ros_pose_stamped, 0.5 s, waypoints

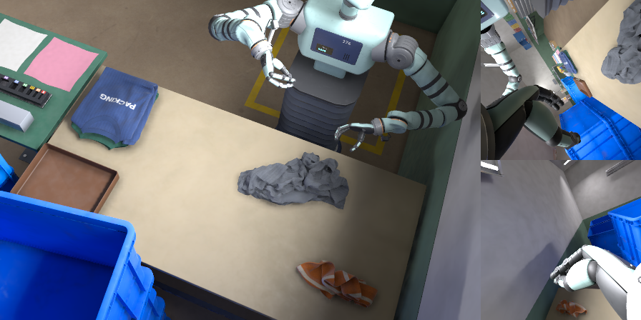R 522 -59 1521, -2 95 -30, 100 3 0, 0, tips 9 39 103, 19 39 104, 3 45 107. L 413 166 1141, 90 -30 -30, 32 95 0, 55, tips 13 -6 104, 18 -73 105, 4 -73 105. Base. Camera 1418 100 2671, -45 -15 -88, -39 92 5
right_pose: {position: {x: 0.5223, y: -0.0593, z: 1.5206}, orientation: {x: -0.563, y: -0.578, z: -0.412, w: 0.423}}
right_gripper: {position: 0.0000}
right_thumb: {thumb_x: 0.0090, thumb_y: 0.0386, thumb_z: 0.1027}
right_index: {index_x: 0.0185, index_y: 0.0390, index_z: 0.1045}
right_middle: {middle_x: 0.0026, middle_y: 0.0446, middle_z: 0.1068}
left_pose: {position: {x: 0.4135, y: 0.1659, z: 1.1409}, orientation: {x: 0.131, y: 0.796, z: -0.095, w: 0.583}}
left_gripper: {position: 0.0546}
left_thumb: {thumb_x: 0.0129, thumb_y: -0.0056, thumb_z: 0.1040}
left_index: {index_x: 0.0177, index_y: -0.0728, index_z: 0.1053}
left_middle: {middle_x: 0.0040, middle_y: -0.0728, middle_z: 0.1052}
base: {forward: 0.0000, left: 0.0000, turn_left: 0.000}

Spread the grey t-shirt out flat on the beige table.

right_pose: {position: {x: 0.5212, y: -0.0589, z: 1.5004}, orientation: {x: -0.563, y: -0.579, z: -0.412, w: 0.423}}
right_gripper: {position: 0.0003}
right_thumb: {thumb_x: 0.0108, thumb_y: 0.0387, thumb_z: 0.1028}
right_index: {index_x: 0.0193, index_y: 0.0406, index_z: 0.1049}
right_middle: {middle_x: 0.0035, middle_y: 0.0418, middle_z: 0.1055}
left_pose: {position: {x: 0.4131, y: 0.1665, z: 1.1206}, orientation: {x: 0.132, y: 0.796, z: -0.096, w: 0.583}}
left_gripper: {position: 0.0540}
left_thumb: {thumb_x: 0.0130, thumb_y: -0.0057, thumb_z: 0.1040}
left_index: {index_x: 0.0175, index_y: -0.0728, index_z: 0.1050}
left_middle: {middle_x: 0.0031, middle_y: -0.0730, middle_z: 0.1050}
base: {forward: 0.0001, left: 0.0002, turn_left: 0.000}
